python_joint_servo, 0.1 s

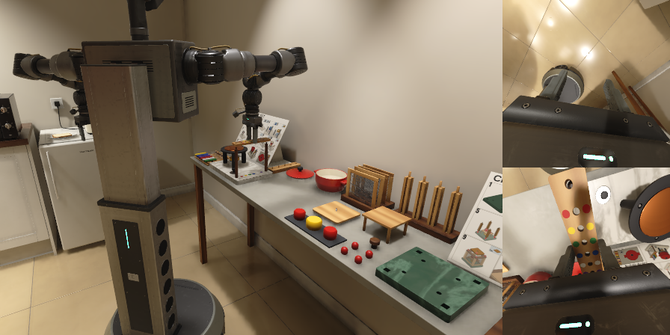R joints 96 48 -115 120 -69 -7 24, 433 -318 209, 1 1 -100, 69 73 1, 43. L joints 99 85 -119 110 -71 -6 7, 341 559 193, 0 0 -100, 96 -28 0, 68. Torso joints 876. Base. Camera -1002 -681 587, 91 23 -33, 25 -97 0
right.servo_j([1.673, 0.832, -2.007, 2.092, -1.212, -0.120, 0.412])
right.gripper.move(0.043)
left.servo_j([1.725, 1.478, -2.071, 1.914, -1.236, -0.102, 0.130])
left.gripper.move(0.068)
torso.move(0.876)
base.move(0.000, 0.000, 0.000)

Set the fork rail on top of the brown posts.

right.servo_j([1.673, 0.833, -2.008, 2.090, -1.213, -0.118, 0.408])
right.gripper.move(0.034)
left.servo_j([1.726, 1.478, -2.071, 1.916, -1.237, -0.102, 0.132])
